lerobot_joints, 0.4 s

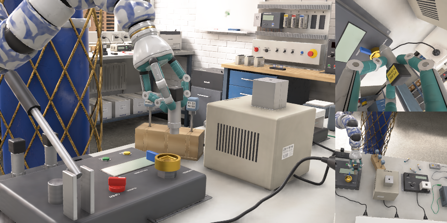R joints -74 13 26 26 44 -36 23, 525 452 195, 29 41 -86, 49 71 50, 21, tips 0 -17 144, 18 9 146, -16 7 146. Torso joints 648. Camera 1371 432 375, -97 1 -23, 0 100 3
{"j1.pos": -74.4, "j2.pos": 13.0, "j3.pos": 25.9, "j4.pos": 25.6, "j5.pos": 43.8, "j6.pos": -36.4, "j7.pos": 23.4, "grip.pos": 15, "thumb_x.pos": 0.0, "thumb_y.pos": -17.1, "thumb_z.pos": 144.4, "index_x.pos": 18.4, "index_y.pos": 9.4, "index_z.pos": 145.7, "middle_x.pos": -15.5, "middle_y.pos": 7.4, "middle_z.pos": 145.6, "t1.pos": 648.5}

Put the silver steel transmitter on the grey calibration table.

{"j1.pos": -77.2, "j2.pos": 11.6, "j3.pos": 26.5, "j4.pos": 26.5, "j5.pos": 53.0, "j6.pos": -35.5, "j7.pos": 15.6, "grip.pos": 15, "thumb_x.pos": 0.0, "thumb_y.pos": 10.7, "thumb_z.pos": 127.6, "index_x.pos": -18.5, "index_y.pos": -10.7, "index_z.pos": 114.9, "middle_x.pos": 21.3, "middle_y.pos": -10.9, "middle_z.pos": 113.7, "t1.pos": 645.5}
